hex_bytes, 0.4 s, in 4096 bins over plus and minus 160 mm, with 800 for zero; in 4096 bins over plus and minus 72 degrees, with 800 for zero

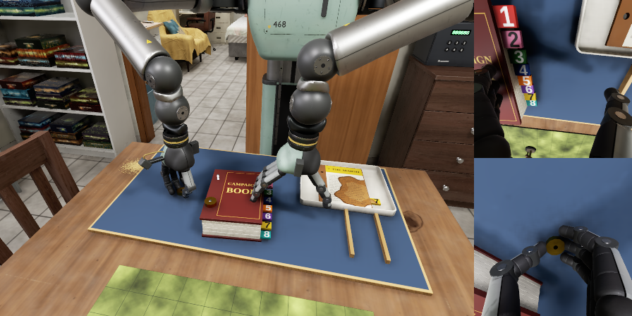R -151 478 590, -2 100 -1, -62 0 78, 21, tips 0 -17 142, 23 17 145, 0 22 146, -23 17 145. L 122 434 503, -6 100 1, 98 6 -20, 126, tips 0 85 139, 23 -83 141, 0 -83 141, -23 -83 141. Base. Camera 506, 0 54 84, 100 1 0

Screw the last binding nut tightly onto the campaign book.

800800800800800800F8880082D7FB8007B37FB8007767C28007B67F1800800800800800800000800800800800800800800800800800800800800800800
